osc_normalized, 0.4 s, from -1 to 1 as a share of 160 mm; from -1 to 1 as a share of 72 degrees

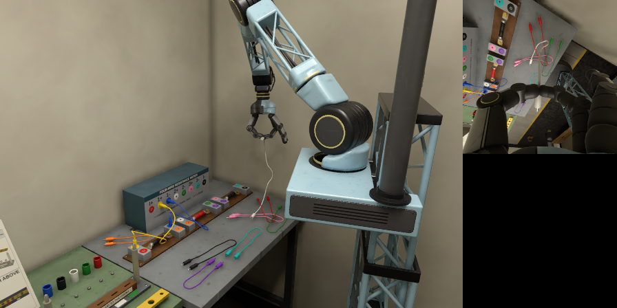R 379 -534 368, -8 11 -99, -99 -8 8, 0, tips 0 -12 158, 30 95 176, 0 7 160, -30 96 176. Base. Camera 78 1042 832, 26 -91 -32, -96 -28 1

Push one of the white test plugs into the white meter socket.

[0.005, -0.042, 0.428, 0.000, 0.000, 0.000, 1.00, 0.000, 0.000, 0.000, 0.000, 0.000, 0.000, 0.000, 0.000, 0.000, 0.000, 0.000, 0.000, 0.000, 0.000, 0.000]
